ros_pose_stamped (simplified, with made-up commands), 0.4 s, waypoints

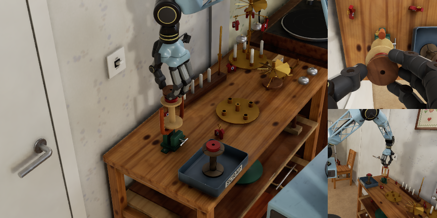R 700 -1 237, 0 0 -100, -100 -4 0, 49, tips 0 -36 175, 30 18 177, 0 36 178, -30 20 178. Camera -301 1046 1223, 57 -57 -59, -73 -68 -4
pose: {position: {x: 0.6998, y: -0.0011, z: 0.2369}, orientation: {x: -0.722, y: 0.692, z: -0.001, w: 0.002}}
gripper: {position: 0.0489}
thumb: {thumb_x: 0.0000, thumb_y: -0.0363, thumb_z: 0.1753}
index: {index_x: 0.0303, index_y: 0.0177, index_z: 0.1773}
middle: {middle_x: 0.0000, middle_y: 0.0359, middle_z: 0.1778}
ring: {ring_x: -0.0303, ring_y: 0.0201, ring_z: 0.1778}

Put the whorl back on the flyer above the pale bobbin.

pose: {position: {x: 0.6998, y: -0.0011, z: 0.2324}, orientation: {x: -0.722, y: 0.692, z: -0.001, w: 0.002}}
gripper: {position: 0.0341}
thumb: {thumb_x: 0.0000, thumb_y: -0.0114, thumb_z: 0.1673}
index: {index_x: 0.0303, index_y: 0.0087, index_z: 0.1743}
middle: {middle_x: 0.0000, middle_y: 0.0190, middle_z: 0.1738}
ring: {ring_x: -0.0303, ring_y: 0.0042, ring_z: 0.1719}
